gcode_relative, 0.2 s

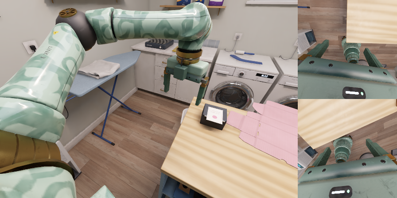R 470 -209 313, 1 0 -100, 0 -100 0, 110. L 469 205 312, 1 -1 -100, 0 -100 1, 110. Base. Head 40 37. Camera 118 57 568, 61 51 -60, 64 -77 0

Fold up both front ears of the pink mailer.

M100 (base) 20.6 -44.0 1.5
